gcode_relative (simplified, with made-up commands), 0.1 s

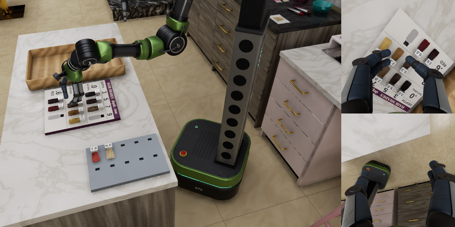R 664 -178 98, 2 1 -100, 47 -88 0, 126, tips 0 -75 146, 12 74 147, -12 74 147. L 470 628 100, 15 27 -95, 96 -28 7, 32, tips 0 25 146, 12 -24 147, -12 -23 147. Base. Camera -258 1334 845, 29 -69 -67, -92 -38 0

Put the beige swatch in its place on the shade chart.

T1 G91 G1 X-0.4 Y0.0 Z0.3
T2 G91 G1 X-16.5 Y7.9 Z0.1 A-0.3 B-0.2 C4.1 S31.6
